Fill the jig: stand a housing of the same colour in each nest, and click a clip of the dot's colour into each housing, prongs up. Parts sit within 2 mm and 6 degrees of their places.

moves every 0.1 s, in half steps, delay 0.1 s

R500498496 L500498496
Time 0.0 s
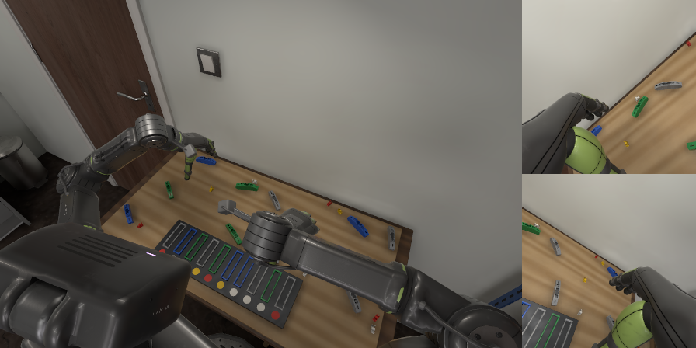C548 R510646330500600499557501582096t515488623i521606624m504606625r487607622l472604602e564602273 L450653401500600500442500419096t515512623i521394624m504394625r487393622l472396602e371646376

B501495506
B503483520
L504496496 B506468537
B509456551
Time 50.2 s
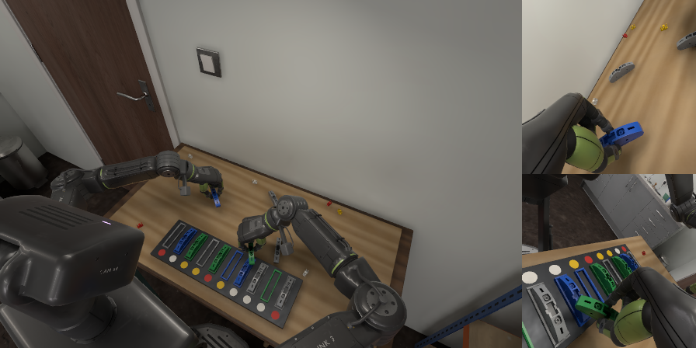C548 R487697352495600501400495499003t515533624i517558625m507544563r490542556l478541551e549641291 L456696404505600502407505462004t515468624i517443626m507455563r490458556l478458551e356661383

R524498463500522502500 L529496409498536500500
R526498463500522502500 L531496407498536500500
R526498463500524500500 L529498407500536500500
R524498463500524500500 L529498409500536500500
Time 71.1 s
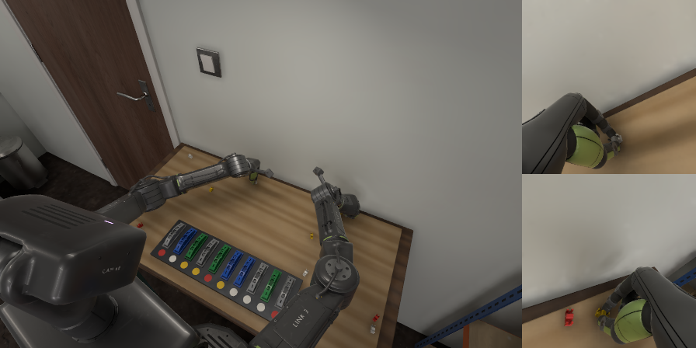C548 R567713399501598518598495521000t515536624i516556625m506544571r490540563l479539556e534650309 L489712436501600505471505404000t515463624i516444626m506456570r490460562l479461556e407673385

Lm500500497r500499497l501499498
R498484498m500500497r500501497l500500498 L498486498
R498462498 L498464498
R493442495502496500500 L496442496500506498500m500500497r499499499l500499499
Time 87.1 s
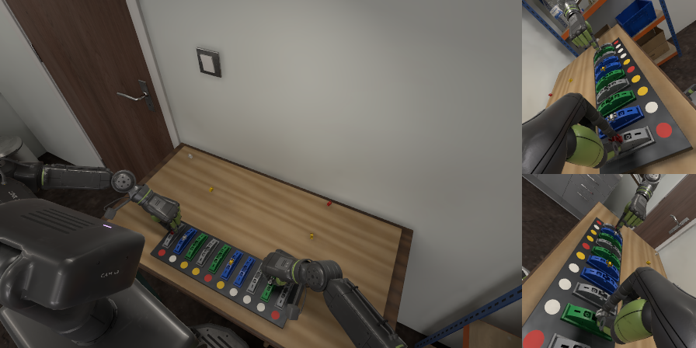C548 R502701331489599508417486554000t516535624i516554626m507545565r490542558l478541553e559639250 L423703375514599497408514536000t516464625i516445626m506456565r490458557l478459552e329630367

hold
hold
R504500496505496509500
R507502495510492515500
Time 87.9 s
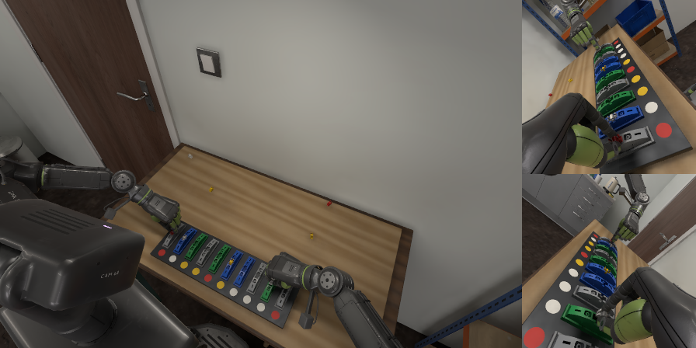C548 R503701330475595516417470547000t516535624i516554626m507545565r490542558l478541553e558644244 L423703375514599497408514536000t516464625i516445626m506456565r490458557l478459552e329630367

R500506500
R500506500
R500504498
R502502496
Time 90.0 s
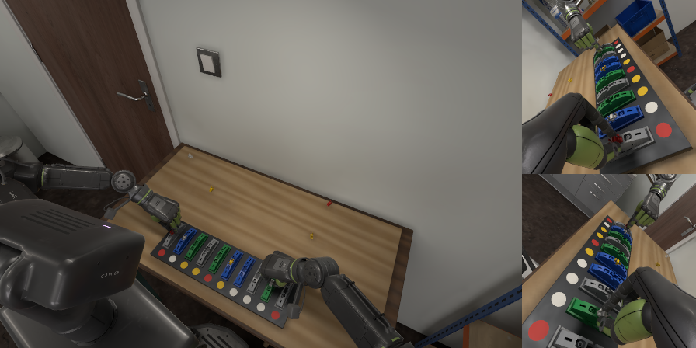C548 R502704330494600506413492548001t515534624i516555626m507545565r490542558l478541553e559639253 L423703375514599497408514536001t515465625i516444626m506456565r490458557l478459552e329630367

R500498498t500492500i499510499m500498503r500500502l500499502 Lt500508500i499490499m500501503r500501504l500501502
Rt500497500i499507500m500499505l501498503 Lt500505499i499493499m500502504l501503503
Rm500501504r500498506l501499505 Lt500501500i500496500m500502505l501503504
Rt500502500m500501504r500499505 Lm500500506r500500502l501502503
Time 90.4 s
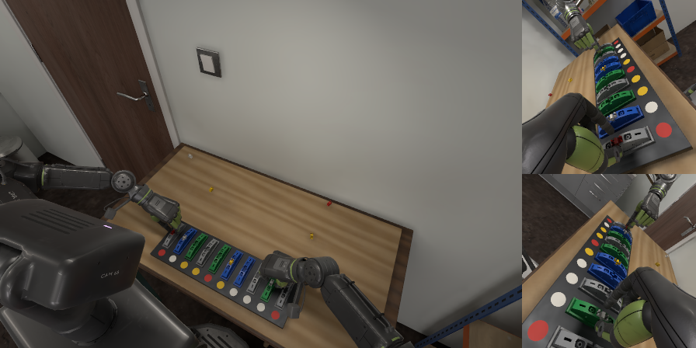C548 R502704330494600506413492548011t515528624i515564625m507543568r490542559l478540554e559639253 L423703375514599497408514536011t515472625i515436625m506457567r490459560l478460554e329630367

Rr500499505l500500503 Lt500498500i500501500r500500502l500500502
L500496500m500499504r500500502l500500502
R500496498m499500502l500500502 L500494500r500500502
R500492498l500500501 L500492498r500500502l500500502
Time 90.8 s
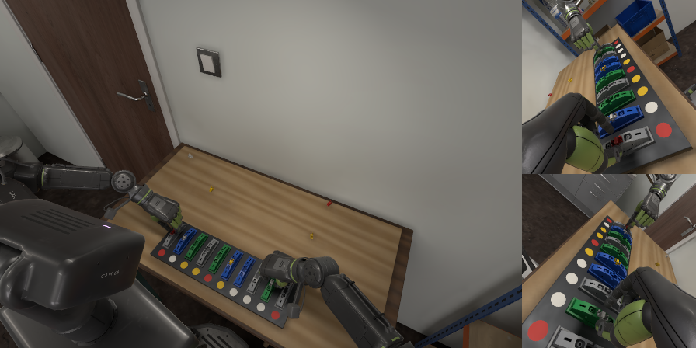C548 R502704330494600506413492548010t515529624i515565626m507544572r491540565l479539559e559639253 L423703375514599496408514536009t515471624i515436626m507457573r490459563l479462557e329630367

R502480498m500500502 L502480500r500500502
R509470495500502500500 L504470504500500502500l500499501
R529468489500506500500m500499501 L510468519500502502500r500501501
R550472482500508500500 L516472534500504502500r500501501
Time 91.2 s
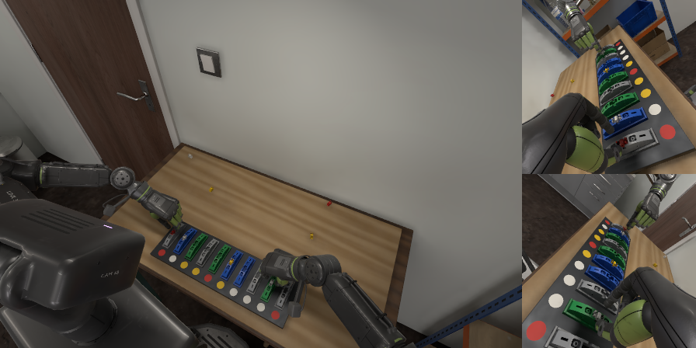C548 R503700330494600506413492549010t515529624i515565626m506544574r490540566l479539560e559638251 L423699376513599496408513536009t515470624i515436626m507457574r490459565l478462559e329629366

R571484476500510500500 L525484549502504502500
R588496472498512500500 L531494562502504502500
R594500471498512500500e492496449 L533500566502504504500
R594500471498512500500e491492455 L531500566502504504500
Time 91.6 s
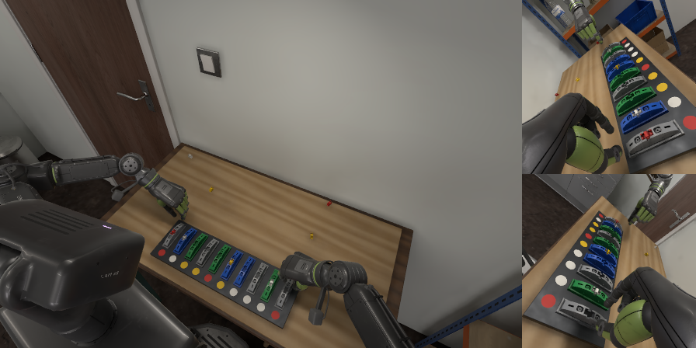C548 R518696326494600506417492555009t515529624i515564626m506543574r490540566l479539560e558637240 L428696386512599496409512539009t515470624i515436626m507457574r490460566l478461559e333642371

R594498471498512498500 L531498566502504502500
R594498471498512498500 L531498566502504502500
R592500468498512500500 L531500566502504502500
R592500468498512500500 L531498566504504502500
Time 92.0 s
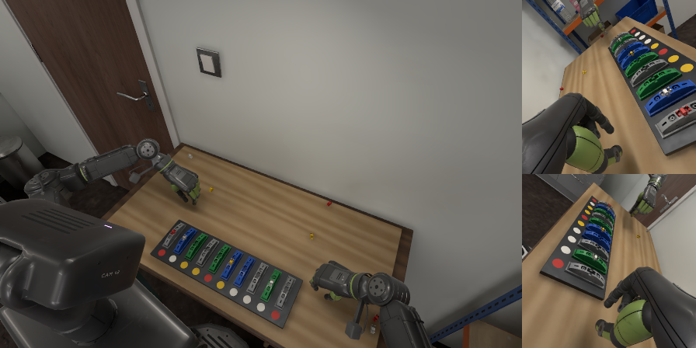C548 R539696320495600506422492563009t515529624i515564626m506543574r490540566l479539560e556636231 L435696401509599496410510541009t515470624i515436626m507457574r490460566l478461559e345657379

R592498470498512498500 L529498566504504504500
R590498470496512498500 L529498564502504504500
R586498472496512500500 L527498562502506502500
R577500475498512500500 L526500557
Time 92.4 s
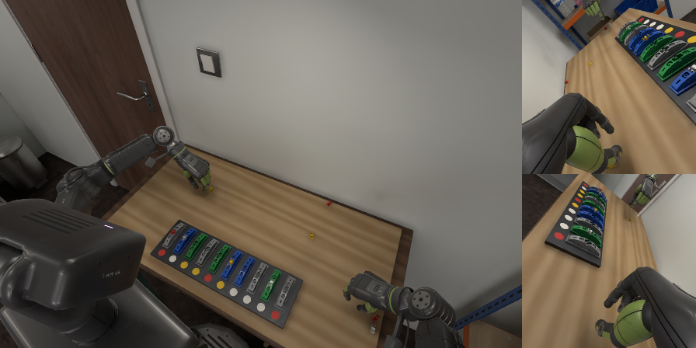C548 R559696313496600505429494570009t515529624i515564626m506543574r490540566l479539560e555637227 L442696416506600496411507545009t515470624i515436626m507457574r490460566l478461559e361663386

R561512479498510498500 L519512544502504502500
R544528483498508498500e503502508 L512528532
R525544491e504504515 L508544519e522506505
R513550495500502498500 L501552508502500500500
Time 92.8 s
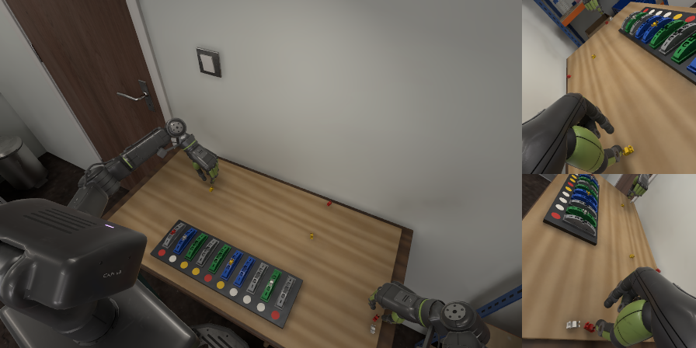C548 R573700309496600504434494575009t515529624i515564626m506543574r490540566l479539560e555638229 L447699426505600497412506548009t515470624i515436626m507457574r490460566l478461559e373664390

R502534496 L500532504
R498510498 L498510500
R498498500
hold
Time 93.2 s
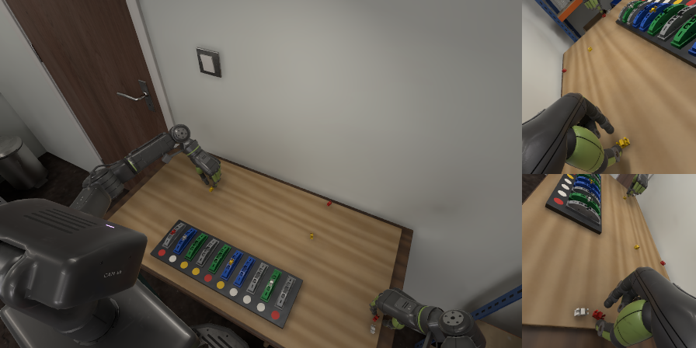C548 R575707308496600504435495576009t515529624i515564626m506543574r490540566l479539560e556639230 L447707427505600497412506548009t515470624i515436626m507457574r490460566l478461559e374665389

hold
hold
R496498502
hold
L496498500
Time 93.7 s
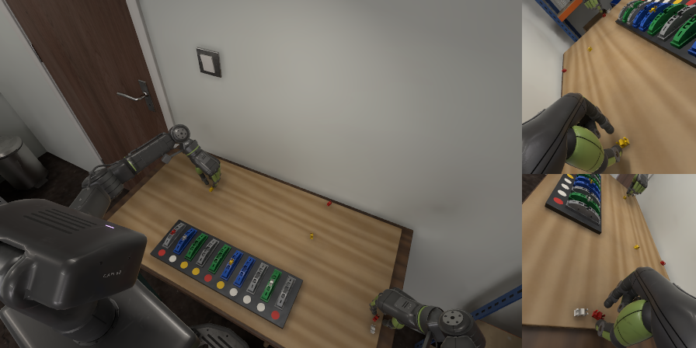C548 R575707309497600504435495576009t515529624i515564626m506543574r490540566l479539560e556639230 L447707427505600497412505548009t515470624i515436626m507457574r490460566l478461559e374665389

R498496500
hold
hold
R498506504 L500506496
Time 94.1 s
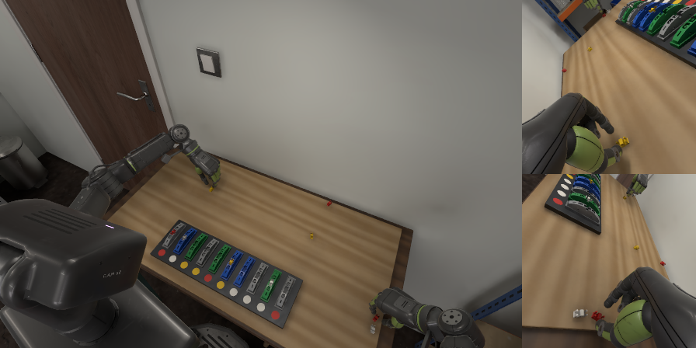C548 R575707309497600504435495576009t515529624i515564626m506543574r490540566l479539560e556639231 L447707427505600497412505548009t515470624i515436626m507457574r490460566l478461559e374665389

R499516508 L503514494500502500500
R499520506 L502520496
R500518502t500505500i501493500 L500518498t500496500i500505500
R498512500 L498514498
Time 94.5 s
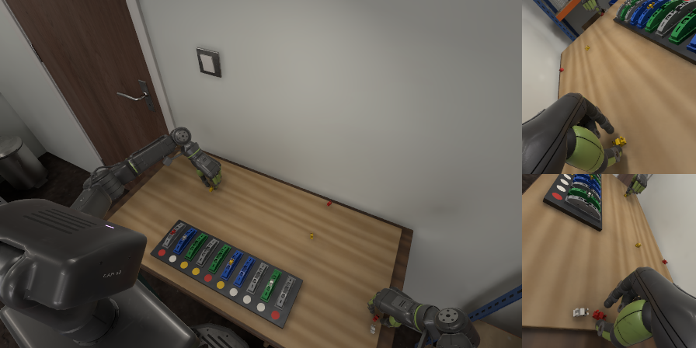C548 R575711310497600504435495576009t515530624i515564626m506543574r490540566l479539560e556640232 L447710427505600497413505548009t515470624i515436626m507457574r490460566l478461559e374666389

R498506500t500505500i501492500 L498508498t500496500i501506500
Rt500505500i501493500 Lt500496500i501506500
Rt500505500i501493499 L498498500t500496500i501506500
Rt500502499i501495498 Lt499496500i500506500
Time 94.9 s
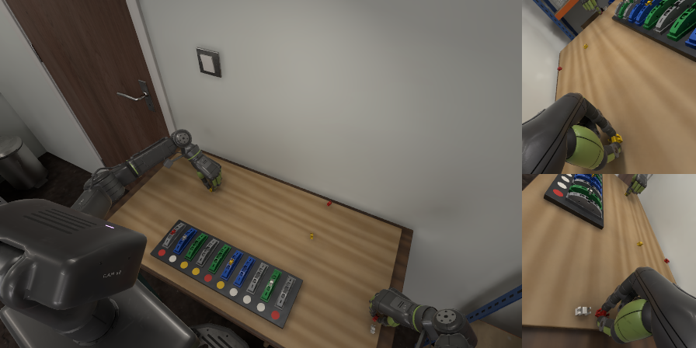C548 R575712310497600504435495576000t515535625i516556627m506543574r490540566l479539560e557641233 L447712427505600497413505548000t515465624i516443626m507457574r490460566l478461559e374667388

Rt500506498i501492497m500500498r500500498l500500499 Lt500497499i500504498
Rt501508497i501492497m500500497r500500497l501500497 Lt501493497i501508496m500500497r500500497l501500498
R498496498t501509497i501492497m500500497 L498494500
R498476500m500500497r500500497l501500497 L498474498t501491498i501508498m500500497r500500497l501500497
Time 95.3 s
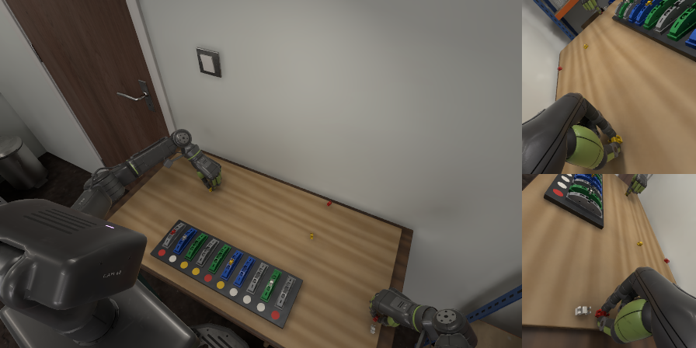C548 R575713310497600504435495576000t515535624i516555626m506543572r491540563l479539558e557641233 L447712427505600497413505548000t515465624i516445625m507457573r490460565l479461558e374667389

R494450501t501508498m500500497r500500497 L498452496m500500497r500500497
R477434507502498502500m500500497l500500498 L497438488m500500497r500500497l500500498
R456434513504496504500m500500497r499500497l500500498 L495434477498498498500m500500497r500500497l500500498
R433450522504494504500 L494450463496498496500
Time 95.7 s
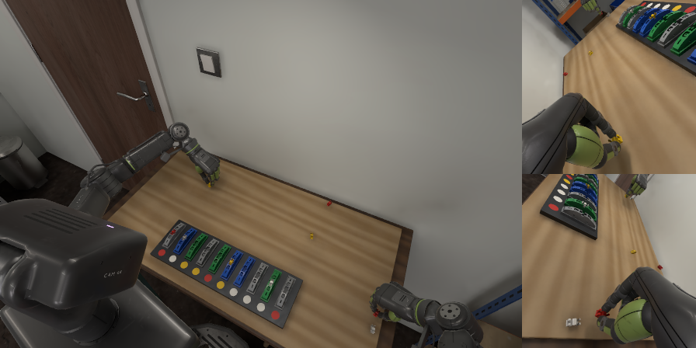C548 R572702311496600505434493575000t515535624i516555626m506543568r491540560l479539555e556639231 L447701425505600497413506548000t515464625i516444626m507457569r490460561l479461555e373664389

R414468532504492504500m500500497r500501498l500501498e500488496 L494472451495500493500i502509497m500500497r500499498l501499498
R401486537504490504500 L494488445495500493500
R395494538505490507500 L495494443497498494500
R393498538505492507500m500501499r499501499l500501499 L493498441497498494500m500499498r500499499l500499499
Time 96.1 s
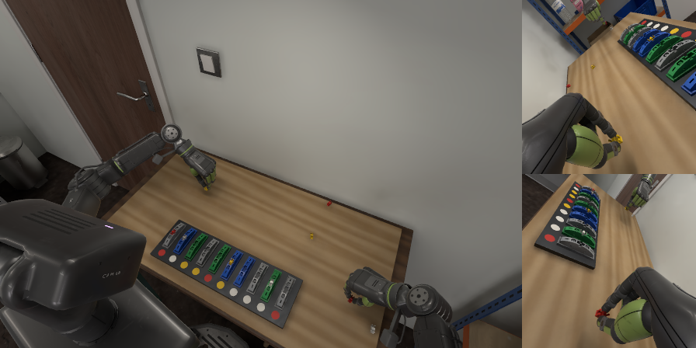C548 R553697318492599507430490570000t515535625i516555626m506544565r490541558l479540553e556637229 L446696415509599495412511547000t515464625i517445626m507457566r490459559l479460553e365664387

R395498536505492507500 L493498439495498493500
R395498536505492507500e508500531 L495498441495500493500
R395498538506492505500e510496539 L495500441497500494500r499499499
R395498538507492505500 L495498441497498494500
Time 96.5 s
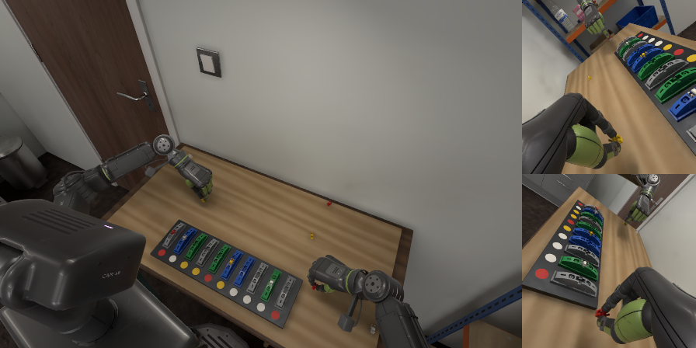C548 R530697327487599509426484566000t515535625i516555626m506545564r490541557l478541552e557638234 L445696402514599492413516546000t515464625i517445626m507456564r490458558l479459552e356664383

R395498538507492507500 L495498441494498495500e464486484
R395498536505492507500 L495498441494500495500
R395498536505492507500 L493500441497500494500
R395498536505492507500e501502579 L493498441497498494500
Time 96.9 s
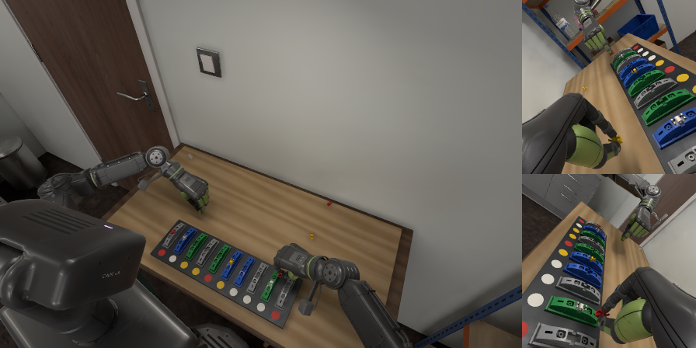C548 R506697335483598512423479560000t515535625i516555626m506545564r490541557l478541552e559638246 L444696389518598490413521545000t515464625i517445626m507456564r490458558l479459552e348662379

R395498536505492507500e498494584 L495498441497498494500
R395496536505490507500e491492594 L495498441497500494500
R397498536505490507500 L495498441495500493500t502492497
R403496535507492505500 L494496445495498493500
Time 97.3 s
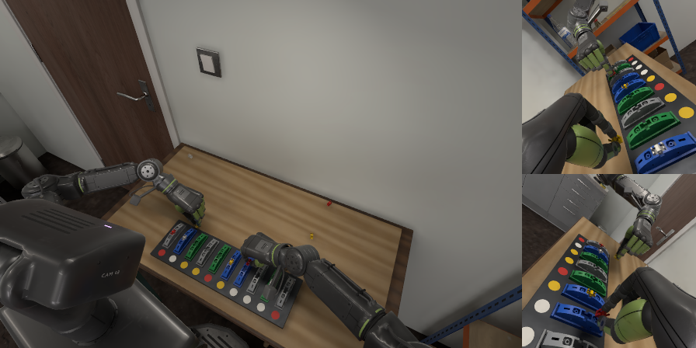C548 R483697344477596514420473554000t515535625i516555626m506545564r490541557l478541552e558638265 L443696376523597487414526543000t515464625i517445626m507456564r490458558l479459552e341658375

R412498530506494505500 L496500449496498496500
R429502522506494505500 L497504457496500496500
R450508516506494505500e480506548 L498508468496500496500
R471514509504496504500e487512529 L500514480
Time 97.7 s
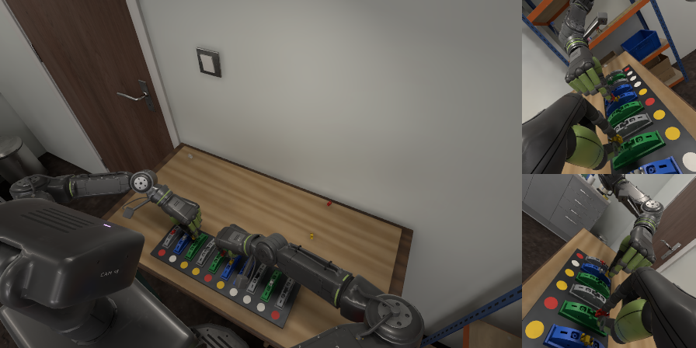C548 R465697350474595516418469549000t515535625i516555626m506545564r490541557l478541552e553637283 L442697366527595485414531541000t516464624i517445626m507456564r490458558l479459552e337654372

R486516502e492512515 L499516488
R496512500e497506506 L501510494500500498500
Re500506500
hold
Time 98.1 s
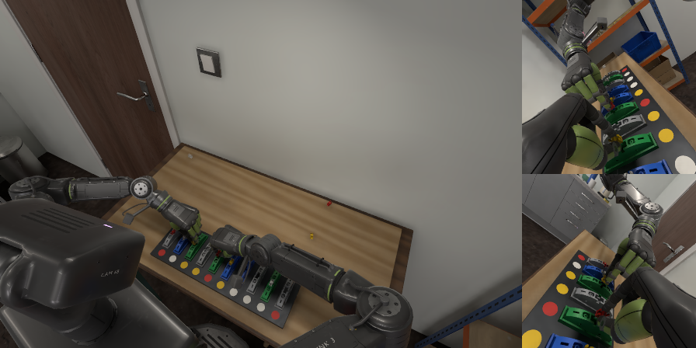C548 R462700352472595516418468547000t515535625i516555626m506545564r490541557l478541552e551639288 L442700364528595484415532541000t516464624i517445626m507456564r490458558l479459552e336654371

hold
hold
hold
R502498496
Rt502509497i501493498r500501500 L502498496
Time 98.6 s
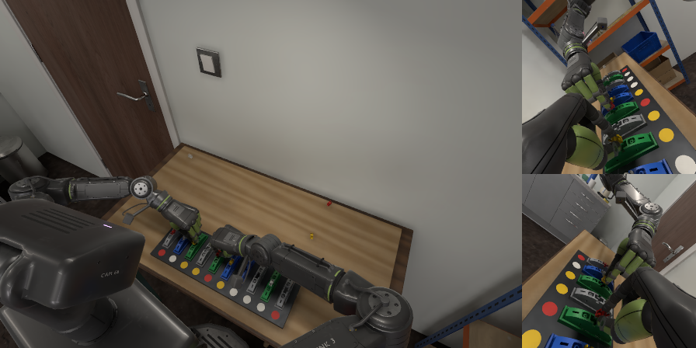C548 R462700352472595516418468547000t515535625i516555626m506545564r490541557l478541552e551639288 L442700364528595484415532541000t516464624i517445626m507456564r490458558l479459552e336654371

hold
hold
hold
R500504496500498500500 L500502498502496500500
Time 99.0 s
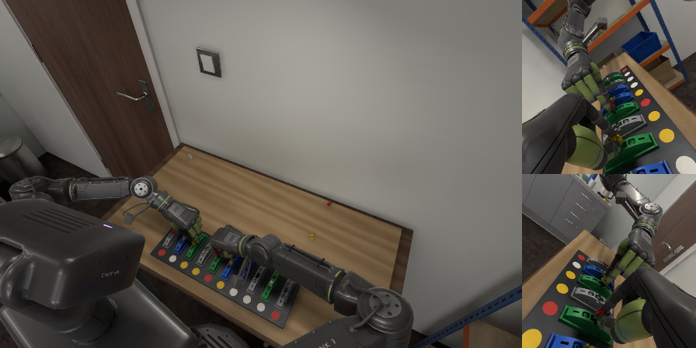C548 R462700352472595516418468547000t516536624i516556626m506545564r490542557l478541552e551639287 L443700364528595484415532541000t516464624i517445626m507456564r490458558l479459552e336655372

R500508496500496500500 L498506498502492498500
R500508496 L498508498
R500506498 L498506498500498500500
R502504498
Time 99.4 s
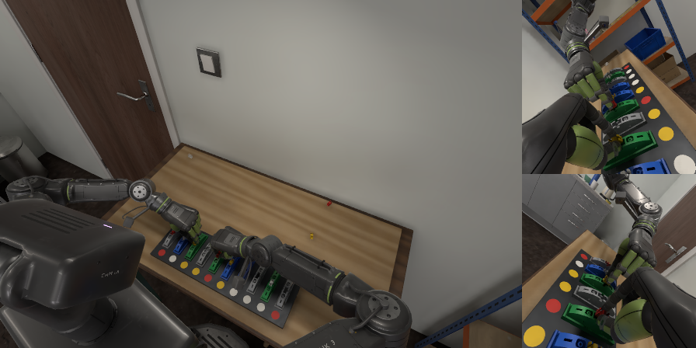C548 R462702351472595516417468546000t516536624i516556626m506545564r490542557l478541552e551642287 L442701365529595486413532538000t516464624i517445626m507456564r490458558l479459552e335653371

R504500496 L498500498
R505500494 L496500500502500502500t502492498
R503500494498500496500 L498500498504500504500
R498500498495498491500t501507498i501490497e491468523 L500500496505500509500
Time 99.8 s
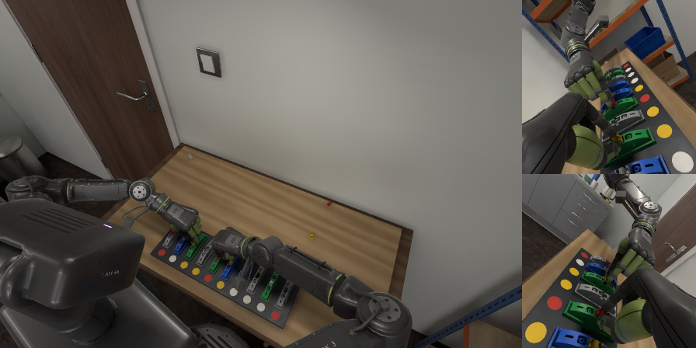C548 R463703351472595516417468546000t516537624i516556626m506545564r490542557l478541552e552643286 L442702365528595487413531538000t516464624i517445626m507456564r490458558l479459552e335653371

R496498500493498487500 L503500494507500513500
R494500501492500483500 L507500495510500517500
R492500501490500481500 L509500495512500519500
R492498501490500483500 L507500495510500517500
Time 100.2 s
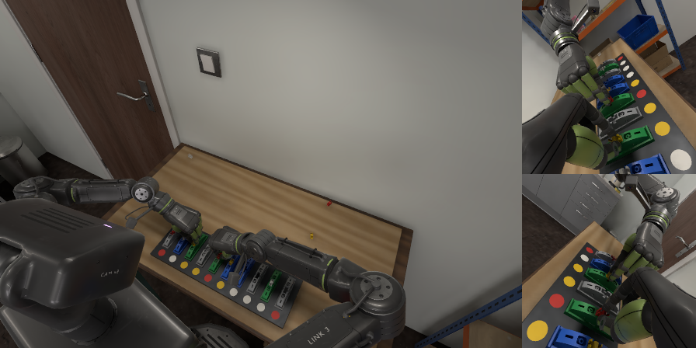C548 R462704351483598510414480547000t516536624i516555626m506545564r490542557l478541552e549634293 L442703365518598492410519540000t516464624i517445626m507456564r490458558l479459552e338656373

R494498499493500487500 L507498495507500513500
R496498498497500492500 L505498494503500506500
R500498498 L500498496502500502500
hold
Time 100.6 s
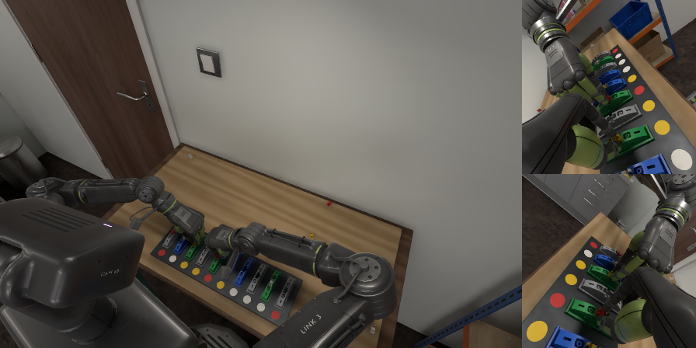C548 R462704352491599505413490548000t516536624i516555626m506545564r490542557l478541552e545627299 L443703364510599496409510540000t516464624i517445626m507456564r490458558l479459552e342660375

L500496498
Rt500506499i501493498 Lt501494499i500507498
Rt500502499i500498499 Lt500498499i500502499
Rt500499500i500501500 Lt500501500i500499500
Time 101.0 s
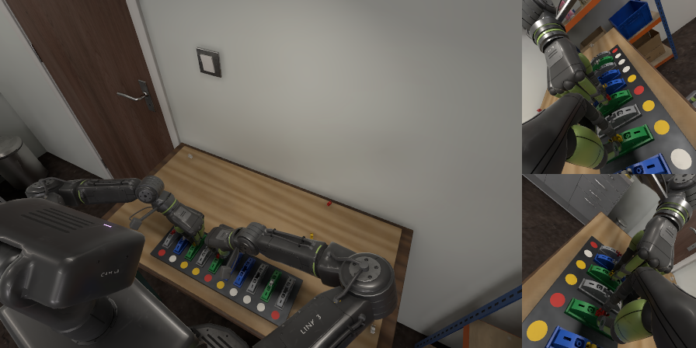C548 R462704352491599506413490548000t516535625i516555626m506545564r490542557l478541552e544627299 L443703364510599497409510540000t516464625i516444626m507456564r490458558l479459552e342660375

Rt500497500i499503500 Lt500503500i500497500
Rt500495500i499505500 Lt500505500i500495500
Rt500492500i499510499m500500502r500499504l500500502 Lt500508500i499491499m500499503r500502503l500502502
Rt500496500i499507499m500497504l500499503 Lt500503500i499494499m500500504r500503504l501502503
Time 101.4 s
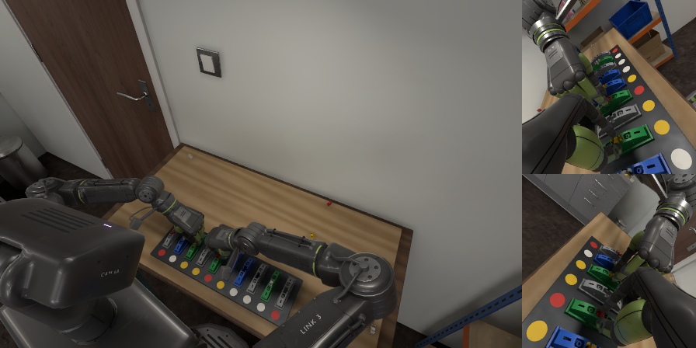C548 R462704352491599506413490548005t515531624i516559626m506545565r490542557l478541552e544627299 L443703364510599497409510540005t516468624i516440626m507456564r490458558l479459552e342660375

Rt500499500m500497505 Lr500501506l500501505
Rt500502500i500501500m500498504r500500502l500499502 Lt499499500m500500503
Ri500499500r500500502l501498503 Lm500502505r500499503l500500503
R500496498i500499500m500500502r500500502 L500496498i500501500r500500502
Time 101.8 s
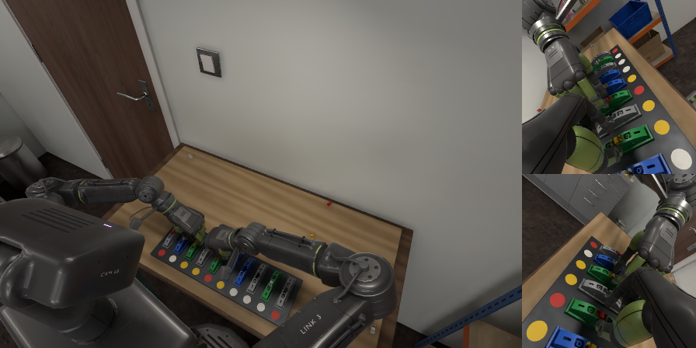C548 R462704352491599506413490548009t515529624i515565625m506542570r490541562l478540555e544627299 L443703364510599496409510540010t515471625i516435625m507456569r490460564l478461558e342660375

R500494498m500500502r500500502l501499503 L500494498m499501504r500500502l501500501
R500492498r500500502 L500492498l501500501
R502480498m500501502r500500502 L500482500500498500500
R508468501502502498500l500501501 L499472508500494500500m500499501
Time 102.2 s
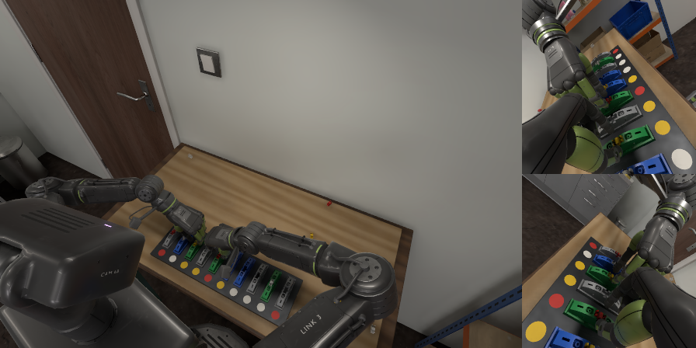C548 R462703352491599506413490548008t515530624i515564625m506541572r490541565l479538559e544627299 L443702364510599496409510540009t515471625i516436625m506457574r490460566l479461559e342660375

R527466511506504497500r500499501 L493470527500484502500
R546472523509506493500m500501501 L488474549500474502500
R567484534509508491500e513488475 L484484573500468500500
R580494541509510489500m500501501 L480494588500466502500
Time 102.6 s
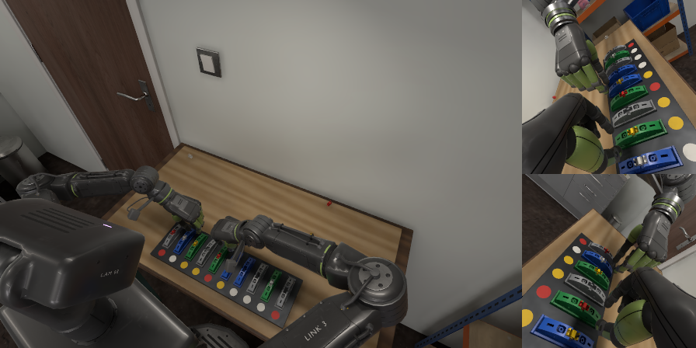C548 R469696356495599511414491550008t515530624i515564625m507542573r490540566l478539560e547624295 L441696373510600497404510526009t515471625i516436625m506456574r490460566l479461559e340655375

R585498546511510489500 L479498596500464502500
R585500546511508489500 L479498596500464500500
R587500544511508489500 L477498596502466502500
R586498544511510489500e508506487 L477498596502466502500
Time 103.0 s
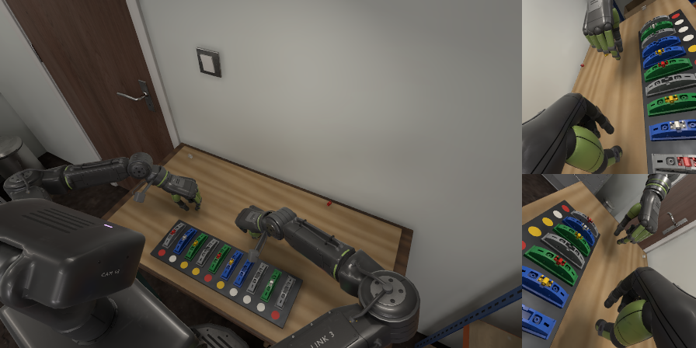C548 R488696367504598518417493555009t515530624i515564625m507543574r490540566l478539560e550625289 L436696395509600499400509500009t515471625i516436625m506456574r490460566l479461559e336649373

R586500544511510489500e505504491 L479498596502464502500
R585498546511510489500 L479498596502464502500
R585498546509510489500 L479498596502466502500
R586498544511508489500 L477496596502466502500
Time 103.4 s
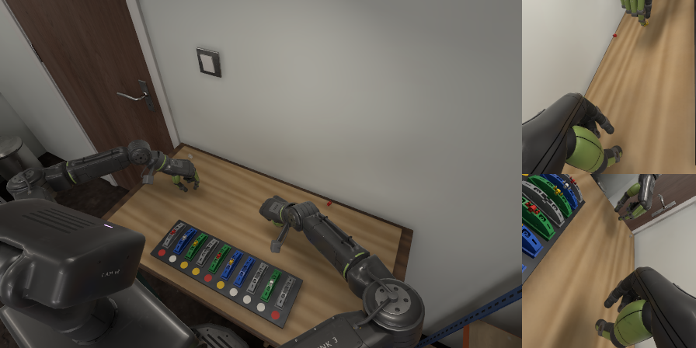C548 R507696378513596525421495561009t515530624i515564625m507543574r490540566l478539560e551628287 L431696417508600501404508473009t515471625i516436625m506456574r490460566l479461559e337650374

R586500544511508489500e500516502 L477496594502466500500
R586500544511510489500 L479498594502466500500
R583498546511510489500 L477498596500464502500
R586500544511510489500 L477496596500464502500
